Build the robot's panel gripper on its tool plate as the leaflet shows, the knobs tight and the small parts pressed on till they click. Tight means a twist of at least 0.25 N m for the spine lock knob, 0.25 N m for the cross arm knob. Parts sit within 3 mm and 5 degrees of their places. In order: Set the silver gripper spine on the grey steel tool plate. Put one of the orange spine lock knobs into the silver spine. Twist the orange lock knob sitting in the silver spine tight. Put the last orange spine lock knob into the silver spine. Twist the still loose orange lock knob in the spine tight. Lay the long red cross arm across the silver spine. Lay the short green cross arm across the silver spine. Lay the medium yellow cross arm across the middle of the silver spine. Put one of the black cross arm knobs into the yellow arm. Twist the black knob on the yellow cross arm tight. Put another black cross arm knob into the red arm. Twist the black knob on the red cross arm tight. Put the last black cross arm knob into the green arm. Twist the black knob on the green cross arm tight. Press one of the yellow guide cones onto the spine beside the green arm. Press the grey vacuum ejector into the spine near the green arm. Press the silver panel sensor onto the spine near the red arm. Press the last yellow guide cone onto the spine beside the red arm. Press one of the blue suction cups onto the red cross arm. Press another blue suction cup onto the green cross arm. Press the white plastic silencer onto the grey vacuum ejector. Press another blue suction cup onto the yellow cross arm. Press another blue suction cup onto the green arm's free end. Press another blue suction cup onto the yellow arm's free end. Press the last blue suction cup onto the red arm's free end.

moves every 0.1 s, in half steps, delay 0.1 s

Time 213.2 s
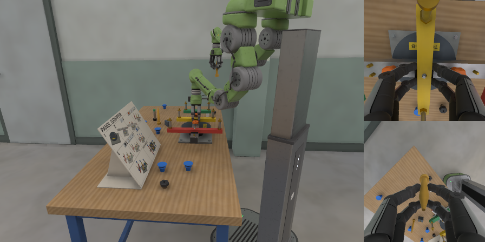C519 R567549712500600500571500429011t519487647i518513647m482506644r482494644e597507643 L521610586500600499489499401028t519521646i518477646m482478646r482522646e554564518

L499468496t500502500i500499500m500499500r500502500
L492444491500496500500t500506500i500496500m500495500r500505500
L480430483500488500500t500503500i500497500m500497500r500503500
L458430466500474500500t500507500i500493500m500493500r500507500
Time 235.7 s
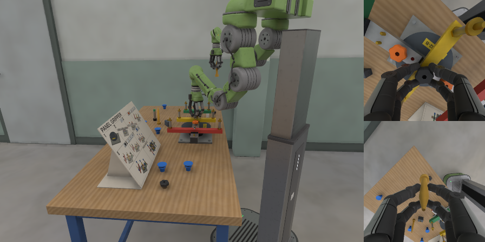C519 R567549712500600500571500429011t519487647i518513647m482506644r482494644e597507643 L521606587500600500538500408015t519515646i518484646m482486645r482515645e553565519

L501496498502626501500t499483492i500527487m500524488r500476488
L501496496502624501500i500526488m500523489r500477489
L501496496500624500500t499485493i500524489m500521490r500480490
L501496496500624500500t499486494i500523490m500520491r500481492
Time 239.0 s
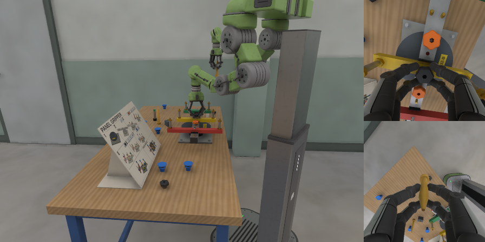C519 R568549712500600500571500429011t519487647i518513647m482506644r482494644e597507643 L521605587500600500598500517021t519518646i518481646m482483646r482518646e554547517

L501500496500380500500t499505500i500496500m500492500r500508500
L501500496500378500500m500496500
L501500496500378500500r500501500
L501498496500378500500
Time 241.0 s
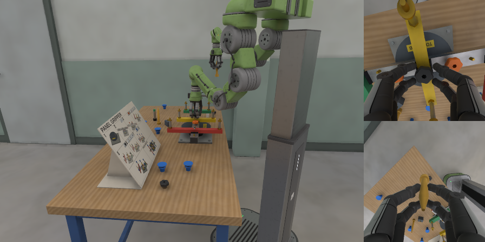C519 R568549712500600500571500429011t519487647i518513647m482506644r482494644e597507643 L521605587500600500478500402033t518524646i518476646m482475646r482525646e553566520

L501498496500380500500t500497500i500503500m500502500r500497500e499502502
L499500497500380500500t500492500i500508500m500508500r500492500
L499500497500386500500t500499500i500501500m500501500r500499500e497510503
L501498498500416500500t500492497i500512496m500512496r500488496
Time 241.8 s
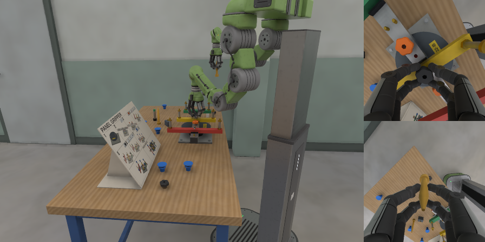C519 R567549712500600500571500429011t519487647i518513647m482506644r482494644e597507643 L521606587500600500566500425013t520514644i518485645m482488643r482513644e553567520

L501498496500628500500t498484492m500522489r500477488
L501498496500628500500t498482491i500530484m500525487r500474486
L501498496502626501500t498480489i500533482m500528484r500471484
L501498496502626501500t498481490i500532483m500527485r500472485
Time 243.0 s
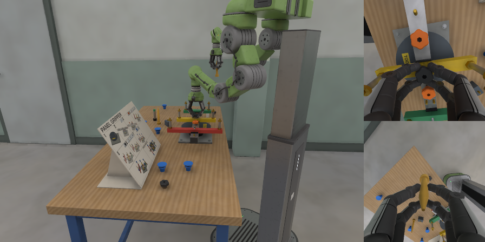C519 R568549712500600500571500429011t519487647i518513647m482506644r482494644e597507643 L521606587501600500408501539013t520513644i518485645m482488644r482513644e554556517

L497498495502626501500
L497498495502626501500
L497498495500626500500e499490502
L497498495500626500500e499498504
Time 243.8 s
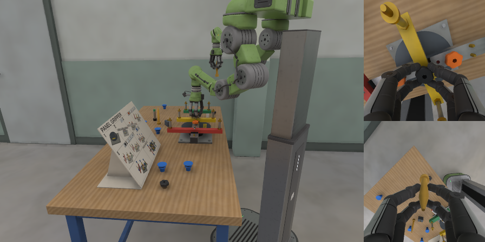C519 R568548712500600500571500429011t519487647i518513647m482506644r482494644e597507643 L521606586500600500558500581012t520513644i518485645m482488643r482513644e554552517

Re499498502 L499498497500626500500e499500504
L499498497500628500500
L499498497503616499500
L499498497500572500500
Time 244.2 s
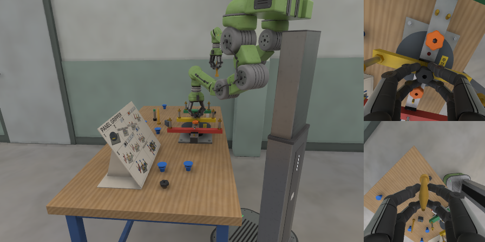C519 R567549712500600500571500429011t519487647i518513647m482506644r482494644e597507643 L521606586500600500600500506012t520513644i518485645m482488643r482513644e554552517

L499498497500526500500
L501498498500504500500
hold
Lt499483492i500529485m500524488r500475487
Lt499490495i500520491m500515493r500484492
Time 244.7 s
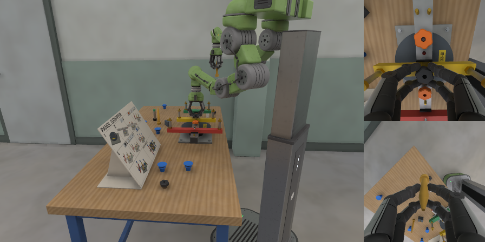C519 R567549712500600500571500429011t519487647i518513647m482506644r482494644e597506643 L521606586500600500599500484013t520513644i518485645m482488643r482513644e554550516

L501498498500498500500t499502500i500503499m500499500r500499500
L501498498500496500500t499510502i500492502m500489503r500510503
L501498498500484500500t499511502i500490502m500487503r500511503
L501498498500442500500t498510502i500490501m500486503r500512502
L501500498500402500500t499505501i500494500m500493501r500508501
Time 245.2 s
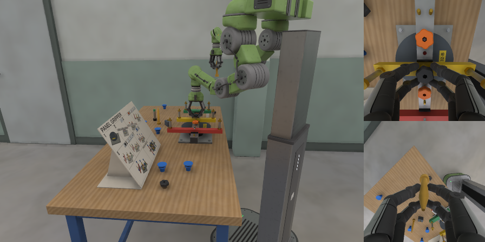C519 R568549712500600500571500429011t519487647i518513647m482506644r482494644e597506643 L521606586500600500600500493030t519523646i518478647m482478646r482522647e554551517

L501500496500380500500t499500500i500499500m500498500r500502500
L501500496500378500500m500501500r500499500
L499498496500378500500m500502500
L499498496500378500500
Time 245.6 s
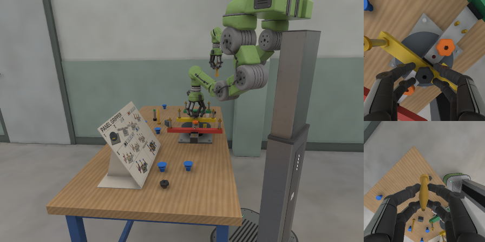C519 R568549712500600500571500429011t519487647i518513647m482506644r482494644e597506643 L521606587500600500572500569034t518525647i518475647m482474647r482526647e554555517

L501500496500376500500r500499500
L501500498500376500500
L501500498500376500500
L501498498500378500500
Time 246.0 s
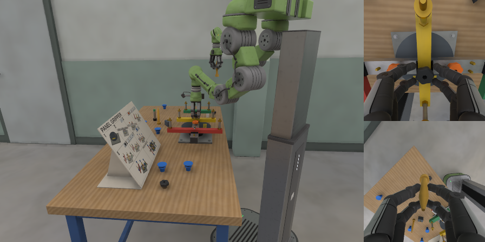C519 R568549712500600500571500429011t519487647i518513647m482506644r482494644e597507643 L521606586500600500504500600034t518525647i518475647m482476647r482525647e554559518

L501498496500378500500
L501498496500378500500
L499500496501376498500
L501500498499378497500
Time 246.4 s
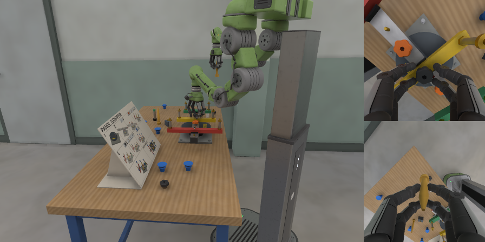C519 R568549712500600500571500429011t519487647i518513647m482506644r482494644e597506643 L521606586499600500426500567034t518525647i518475647m482476647r482525647e553563518

L501500498498378499500
L501498498500378500500e499504504
L501498496500376500500
L499498496500378500500e499500504
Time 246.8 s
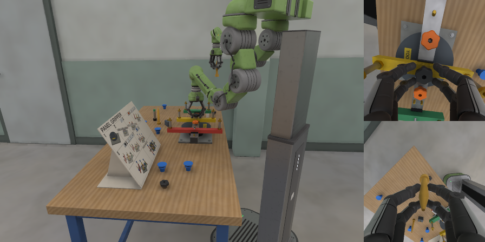C519 R567549712500600500571500429011t519487647i518513647m482506644r482494644e597506643 L521606587500600500401500486034t518525647i518475647m482476647r482525647e553566520

L501500498500378500500e498500506
L501500498500378500500e499500502
L499500496500376500500e499500502
L499498496500376500500e499500504
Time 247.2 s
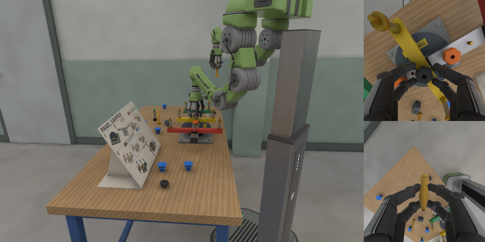C519 R568549712500600500571500429011t519487647i518513647m482506644r482494644e597506643 L521606587500600500447500415034t518525647i518475647m482476647r482525647e553566520

L501498498500378500500e499500504
L501498498500378500500t500497500i500503500m500504500r500496500e499502502
L501498496500376500500t500491500i500509500m500509500r500491500e499500502
L499498496502384501500t500488500i500512500m500512500r500488500
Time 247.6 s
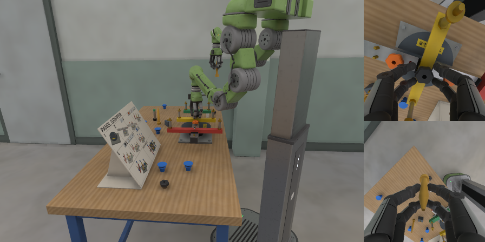C519 R568549712500600500571500429011t519487647i518513647m482506644r482494644e597506643 L521606587500600499531500405033t518524647i518476647m482476647r482524647e553566520

L501500496502416501500t500497499i500505498m500506498r500494498
Lt500488495i500518492m500518492r500482492
L499500497500530500500t500479489i500529484m500530484r500471484
L499498497500588500500t500482492i500526488m500526487r500476488
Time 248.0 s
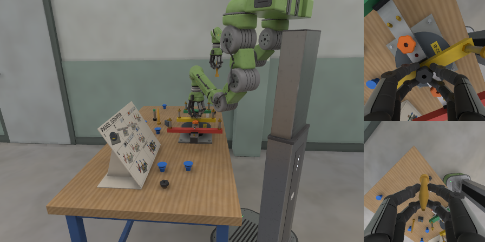C519 R568549712500600500571500429011t519487647i518513647m482506644r482494644e597506643 L521606586500600500577500437017t518516646i518484645m482485646r482515645e553568520

L501496496500618500500t500483492i500524489m500524489r500476489
L501496496500624500500t499480490i500527486m500526486r500473486
L501496496500622500500t499478489i500531483m500530483r500470483
L501496496502622501500t499476487i500534480m500533480r500467480
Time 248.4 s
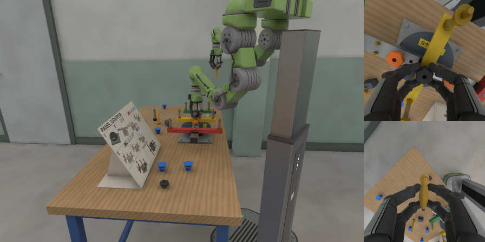C519 R567549712500600500571500429011t519487647i518513647m482506644r482494644e597506643 L521606587500600500508500400014t519515645i518485645m482486645r482513645e553564519

L501496496502624501500r500467481
L501496496500622500500
L501496496500622500500t499477488
L501496496500622500500
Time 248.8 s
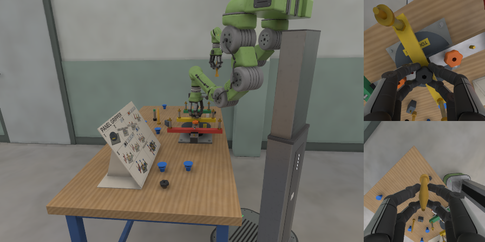C519 R567549712500600500571500429011t519487647i518513647m482506644r482494644e597506643 L521606587500600500437500423013t519514645i518485645m482486645r482513645e553562518

L500496494500622500500
L500496494500624500500
L500496494500622500500
L500496494502622501500
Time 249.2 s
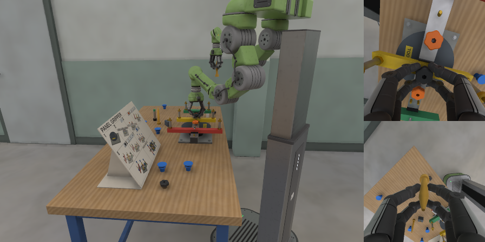C519 R568549712500600500571500429011t519487647i518513647m482506644r482494644e597506643 L521606587500600500401500510013t520514645i518485645m482487645r482513645e554557518

L500496494502622501500
L499496496502622501500
L497496495499624502500
L497496495502622501500
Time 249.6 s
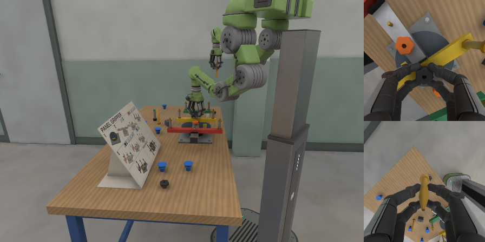C519 R568549712500600500571500429011t519487647i518513647m482506644r482494644e597506643 L521606587500600500435500576013t520514645i518485645m482487645r482513645e554554517

L497496495502622501500e499490502
L497496495502620501500e499498502
L497496497501608503500
L497496497500592500500
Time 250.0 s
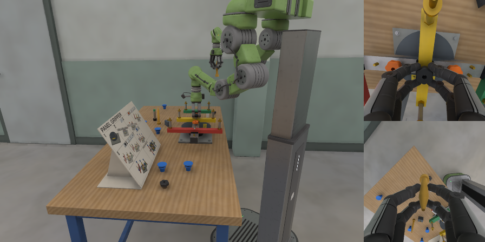C519 R568549712500600500571500429011t519487647i518513647m482506644r482494644e597506643 L522606587500600500516500599013t520514645i518485645m482487645r482513645e554552517

L497496497500574500500t498478488i501535480m501532481r501467481
L496494499502556501500t497478488i501535480m501530482r501468481
L497494501502532501500i501536479m501527483r501470482
L497494501i502536479m502526484r502470482
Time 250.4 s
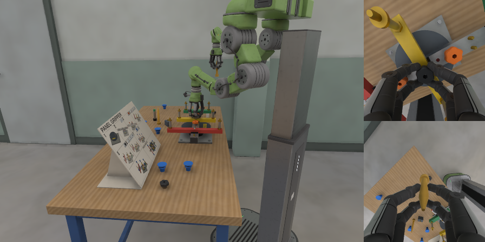C519 R568548711500600500571500429011t519487647i518513647m482506644r482494644e597506643 L521607586500600500566500575012t522513644i518485645m482492644r482511644e554550516

L497494501500504500500t495479488i502536479m502526484r502470482
Li502536479m502526484r502470482
Li502536479m502526484r502470482
L497494501502506501500i502536479m502526484r502470482
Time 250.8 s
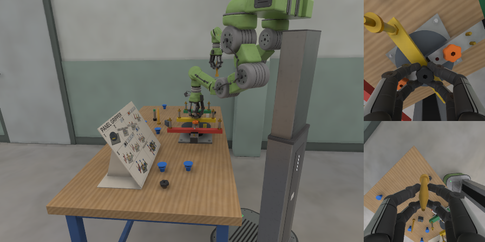C519 R568549712500600500571500429011t519487647i518513647m482506644r482494644e597506643 L521607586500600500568500574012t522513644i518485645m482491644r482511644e554550516

L497494501502526501500i502536479m502526484r502470482
L497494501500544500500i502536479m503526484r503470482
L497494501500554500500i503536479m503526484r503470482
L497494501500552500500i503536479m503525484r503470482
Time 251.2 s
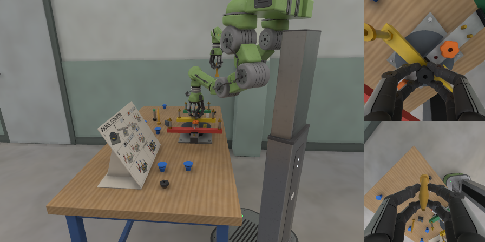C519 R568549711500600500571500429011t519487647i518513647m482506644r482494644e597506643 L521607586500600500580500559012t522513644i518485645m482492644r482512645e554549516

L499494502502534501500i503536479m503525485r503469482
Lt496479489i500535480m500527482r500468480
hold
hold
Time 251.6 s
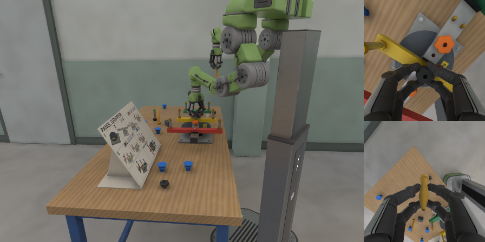C519 R567549711500600500571500429011t519487647i518513647m482506644r482494644e597506643 L521607586500600500590500544010t523511644i518484645m482493643r482512644e554548516

L501498498500500500500t495482490i500534481m500525483r500469482
hold
hold
hold
L501498498500500500500
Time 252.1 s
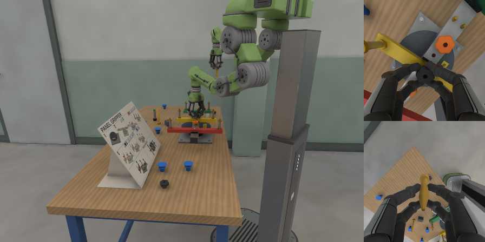C519 R568549712500600500571500429011t519487647i518513647m482506644r482494644e597506643 L521607586500600500589500545011t523511644i518484645m482493643r482512645e554549516

hold
hold
hold
Rr500506497 L501498498500500500500
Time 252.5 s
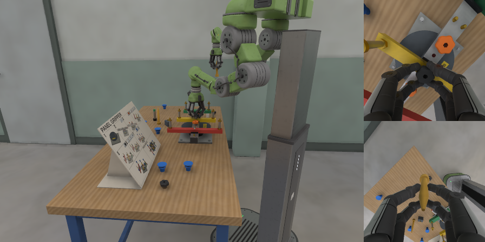C519 R568549712500600500571500429011t519487647i518513647m482506644r482494644e597506643 L521607586500600500589500546011t523511644i518484645m482493643r482512645e555549516

Rm500495497r500505497
Rm500494497r500506497
Rm500495497r500505497
hold
Rt500511496i500483493m500493497r500507497 Lt497483491i500531484m500522486r500473484
Rt500512495i500482492m500492496r500508496 Lt497494496i500516493m500507495r500488494
Rm500491496r500509496 Lt496509501i500497500m500488502r500507501
Lt495514502i500490501m500481503r500514502
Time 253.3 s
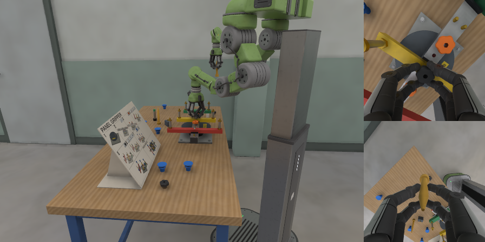C519 R568549712500600500571500429010t519487647i518513647m482506644r482494644e597506643 L521607586500600500588500547012t523512644i518484645m482493643r482512645e555549516

Ri501482492r500510496 Lt495515502i500489501m500479503r500515502
Lt497512502i500490502m500482503r500514502
Lt499504501i500496501m500494501r500506501
Lt500499500m500501500r500501500
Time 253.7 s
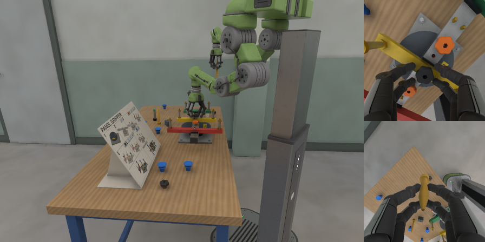C519 R568549712500600500571500429010t519487647i518513647m482506644r482495644e597506643 L521606586500600500589500546039t518528647i518473647m482471647r482528647e554549516

Ri501483492r500508496 Li500501500r500498500
hold
hold
Rt500511496i501484493m500492497 Lr500499500
L501500496
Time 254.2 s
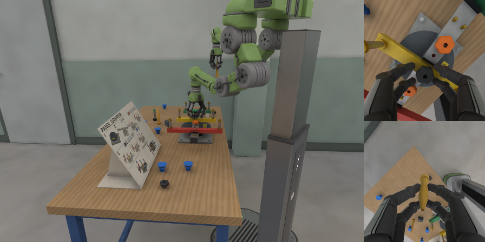C519 R568549712500600500571500429010t519487647i518513646m482507644r482495644e597506643 L521606586500600500589500546037t518526646i518473647m482474647r482527647e554549516

L501492498500504500500
L500476500500508500500e495496509
Ri501485494m500493497r500507497e497498501 L495456496e495500511
Rt500510496r500506497 L490442491500498500500
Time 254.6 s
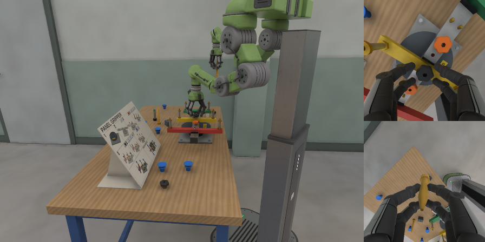C519 R568549712500600500571500429010t519486647i518513646m482507644r482495644e597506643 L521602586500600500590500543037t518526646i518473647m482474647r482526647e554548516

Ri501486494 L472438475500486500500t500505500i500496500m500495500r500505500
Ri501486494m500494497 L448440452500474500500
Rr500505498 L425452431498464499500
Rm500494498 L412462418498456499500t500501500
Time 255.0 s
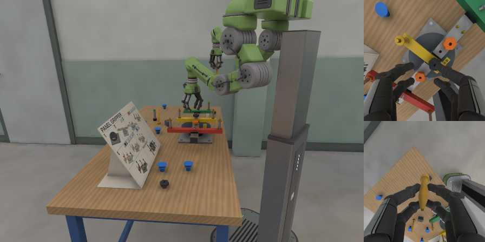C519 R568549712500600500571500429011t519486647i518513647m482507644r482495644e597506643 L511590578500600501582500557045t518531646i518470647m482470647r482531647e553546515

L407474410498454499500
L404482405498452499500
L406488404497450501500
Ri501487494 L410492400499450502500
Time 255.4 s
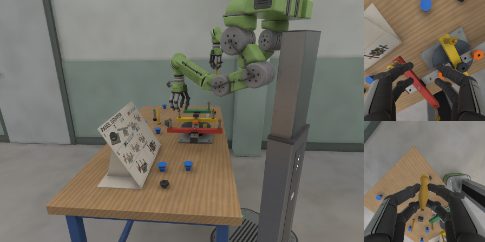C519 R567549712500600500571500429011t519486647i518513647m482507644r482494644e597506643 L492586560501600500559499581045t518531646i518469647m482469647r482531647e549546513

L415496396499450502500
Rt500509496i501487495m500495498r500505498 L424502388497450501500
L434508383497450501500
Ri501487495 L448518377498450499500
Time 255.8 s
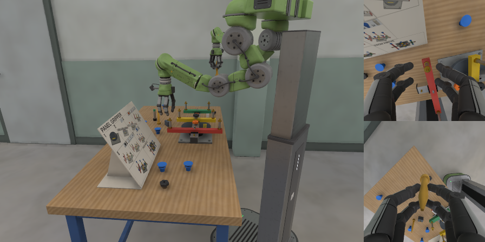C519 R568549712500600500571500429011t519487647i518513646m482507644r482494644e597506643 L478586541500600500532499595045t518531646i518469647m482469647r482531647e546546511

L462528375497448501500
Rt500510496i501486494m500494497r500506497 L470536373497446501500
Ri501485494m500493497r500507497 L481538373497446501500
Ri501485494 L494540372499448502500
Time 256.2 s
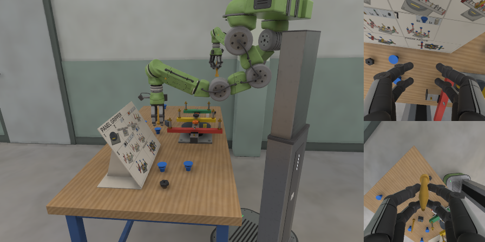C519 R567549712500600500571500429011t519487647i518513647m482506644r482494644e597506643 L470592516501600501495499600045t518531646i518469647m482469647r482531647e544550506

Ri501485494 L506540372497450501500
L517540371498452499500
L524540371498454499500
L527540372498456499500
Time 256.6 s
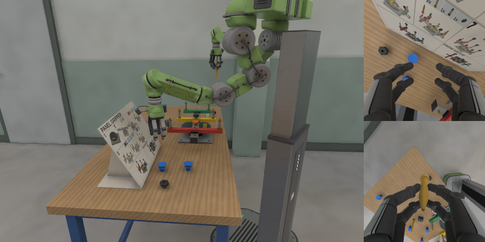C519 R567549711500600500571500429011t519487647i518513647m482506644r482494644e597506643 L471600491500600501461499592045t518531646i518469647m482469647r482531647e545555502

L529542375498458499500
L529546375497458501500
L528552383497462501500
L527554400498468499500
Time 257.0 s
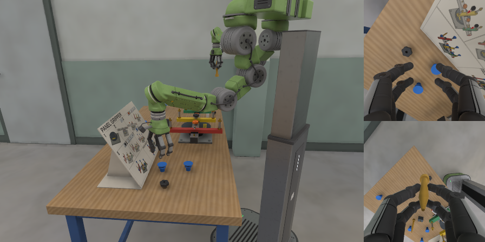C519 R567549711500600500571500429011t519487647i518513647m482506644r482494644e597506643 L477609466500600501436499577045t518531646i518469647m482469647r482531647e546559497

L521550425498476499500
L512542456497486501500
L506528481497494501500
hold
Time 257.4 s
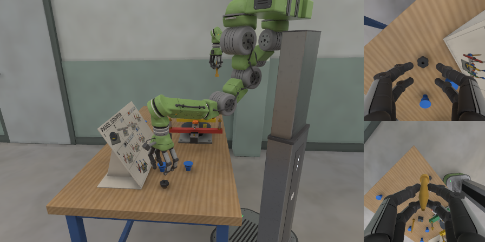C519 R567548711500600500571500429011t519487647i518513647m482506644r482494644e597506643 L480618453500600501426500567045t518531646i518469647m482469647r482531647e545563493

hold
L501500498
hold
hold
hold
